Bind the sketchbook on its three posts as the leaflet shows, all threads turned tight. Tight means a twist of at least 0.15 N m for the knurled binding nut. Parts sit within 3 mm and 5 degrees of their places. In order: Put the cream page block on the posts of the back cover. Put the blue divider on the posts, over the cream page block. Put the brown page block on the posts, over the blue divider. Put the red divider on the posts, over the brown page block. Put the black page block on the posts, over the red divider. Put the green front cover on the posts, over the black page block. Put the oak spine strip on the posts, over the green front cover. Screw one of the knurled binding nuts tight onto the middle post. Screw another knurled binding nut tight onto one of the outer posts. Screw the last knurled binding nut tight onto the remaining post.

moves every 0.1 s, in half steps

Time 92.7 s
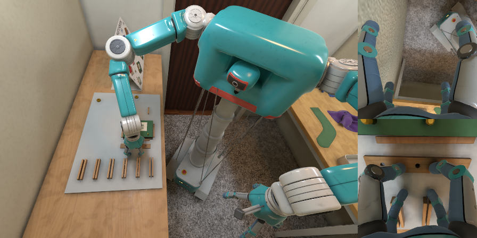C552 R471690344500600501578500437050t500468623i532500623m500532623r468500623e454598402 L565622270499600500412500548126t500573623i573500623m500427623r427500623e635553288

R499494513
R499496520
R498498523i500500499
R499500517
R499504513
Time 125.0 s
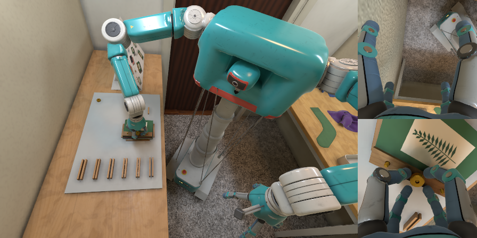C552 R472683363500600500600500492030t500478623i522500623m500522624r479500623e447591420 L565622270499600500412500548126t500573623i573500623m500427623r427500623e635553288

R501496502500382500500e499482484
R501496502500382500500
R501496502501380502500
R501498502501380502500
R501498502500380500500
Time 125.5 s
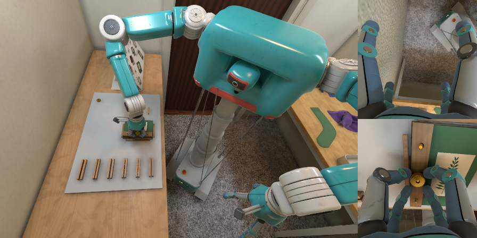C552 R472683363500600500551500586030t500478623i522500623m500522624r479500623e447587416 L565622270499600500412500548126t500573623i573500623m500427623r427500623e635553288

R501498502500382500500
R501498502501382502500e501480483
R501498502501388502500
R500500500500430500500
R501504502500474500500
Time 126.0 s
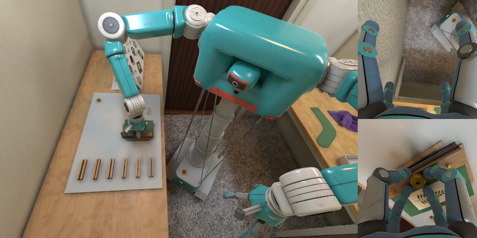C552 R472684364500600500470500595030t500478623i522500623m500522624r479500623e447583413 L565622270499600500412500548126t500573623i573500623m500427623r427500623e635553288

R501504502
hold
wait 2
R499498503t500504500i495500500m500494499r504500500
R499496503
R498496501500502500500t500504500
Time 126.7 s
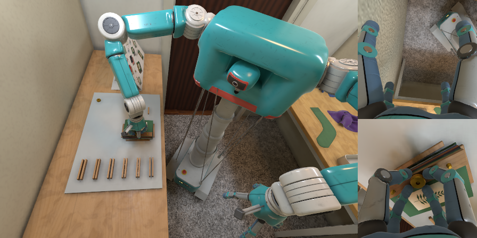C552 R472684364500600500467500595026t500480623i520500623m500520623r481500623e447583413 L565622270499600500412500548126t500573623i573500623m500427623r427500623e635553288

Rt500504500i495500500m500495500r504500500
R500496500500504500500t500504500i495500500m500501500r504500500
R501496502500512500500t500501500i499500500m500499500r501500500
R501498502500548500500t500504498i493500496m500492496r506500497
R501498502500586500500t500508496i487500493m500485493r513500493
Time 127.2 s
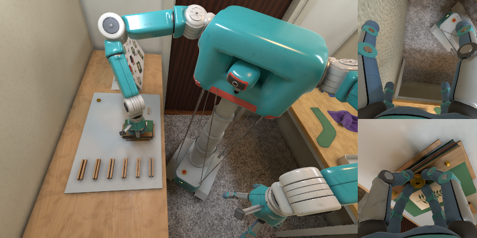C552 R472684363500600500483500599021t500484623i517500624m500518623r483500623e447583413 L565622270499600500412500548126t500573623i573500623m500427623r427500623e635553288

R501498502498608501500t500509496i485500492m500484492r514500493
R501496502497614499500t500508496
R501496502499616498500
R501496502499616498500
R501496502500614500500r513500493e500510507
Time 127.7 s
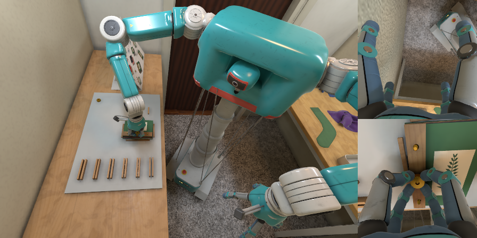C552 R471684363500600500570500572018t500485623i516500623m500516623r485500622e447588417 L565622270499600500412500548126t500573623i573500623m500427623r427500623e635553288

R501496502500614500500t500508495i485500492m500485492
R503496501500616500500t500509495r514500492
R501496502497616499500
R501496502497616499500r515500492
R501496502500616500500
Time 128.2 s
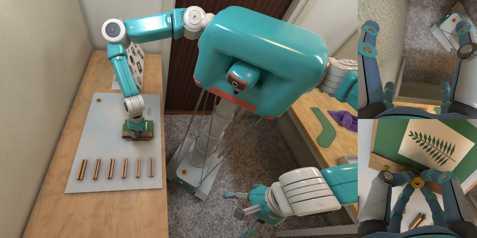C552 R471684363500600499596500474017t500485622i515500623m500516623r485500622e448592420 L565622270499600500412500548126t500573623i573500623m500427623r427500623e635553288

R503498501500616500500e503514508
R501498502499614498500
R501496502499614498500
R501496502500616500500
R501496502500616500500
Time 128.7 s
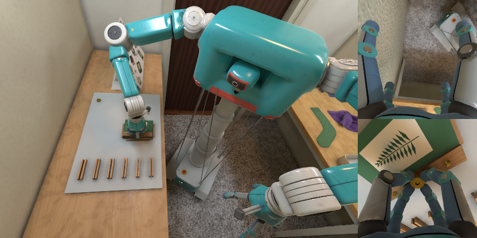C552 R472684363500600500512500401017t500485622i515500622m500516622r485500622e449597423 L565622270499600500412500548126t500573623i573500623m500427623r427500623e635553288

R501496502498616501500e504514509
R501496502498616501500
R501496502499616498500
R501498502499616498500
R501496502500614500500
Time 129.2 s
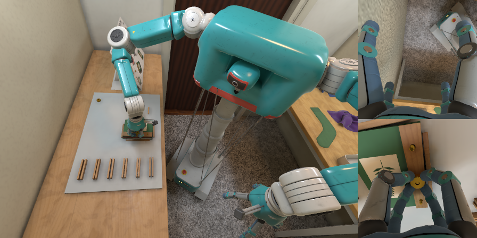C552 R471684363500600500418500442017t500485622i515500622m500516622r485500622e450602426 L565622270499600500412500548126t500573623i573500623m500427623r427500623e635553288

R501496502500614500500e506518508
R501498502498616501500
R501496502498616501500
R502496503499616498500t500507497i489501495m500488495r511501495
R502498503499616498500t500502499i496500498m500496498r504500498e509520511
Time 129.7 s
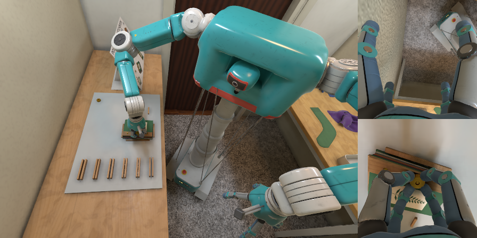C552 R472684363500600500410500544017t500485622i515500623m500516622r485500622e452608430 L565622270499600500412500548126t500573623i573500623m500427623r427500623e635553288

R501498502500608500500t500499500i501500500m500501500r499500500
R501498502500568500500t500498500i502500500m500502500r498500500
Rt500497500i503500500m500503500r497500500
hold
hold
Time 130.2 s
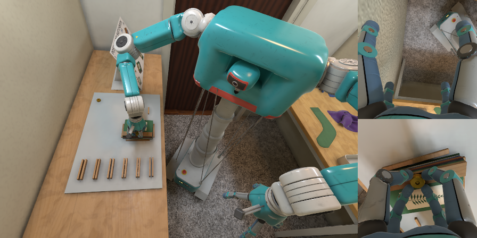C552 R472684363500600500444501583023t500482623i518500623m500518623r482500622e454611431 L565622270499600500412500548126t500573623i573500623m500427623r427500623e635553288

R501496502500474500500i502500500
R501494502500444500500
R500494500501414502500i502500500m500501500r499500500
R500496500501394502500t500499500r498500500
R499496503500384500500t500498500m500501500e488470489
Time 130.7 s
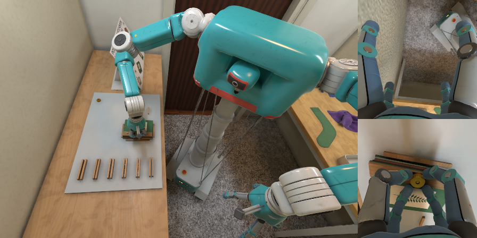C552 R472683363500600500407500537026t500481623i520500623m500520623r480500622e452607429 L565622270499600500412500548126t500573623i573500623m500427623r427500623e635553288

R499496503500380500500m500501500
R501496502500380500500r499500501
R501498502500382500500t500499501
R500496500500382500500
R501496502501380502500
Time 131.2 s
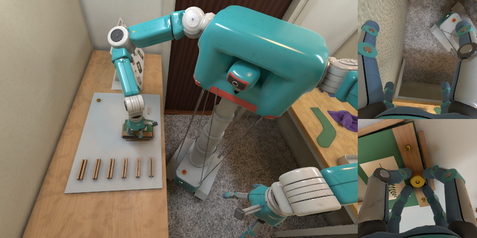C552 R471683364500600500425500434029t500479623i521500623m500521623r479500623e450601426 L565622270499600500412500548126t500573623i573500623m500427623r427500623e635553288

R501498502501380502500
R500498500500380500500e493476483
R498496501500380500500
R499496503501382502500
R502498503501382502500
